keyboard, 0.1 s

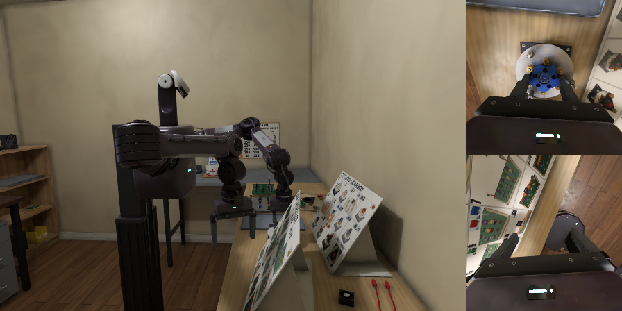R -10 381 810, 0 100 0, -95 0 -30, 110. L 192 465 1084, 0 100 3, 99 0 -11, 60. Base. Camera 545, 0 15 99, 100 3 0

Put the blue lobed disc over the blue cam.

L> k1 x10
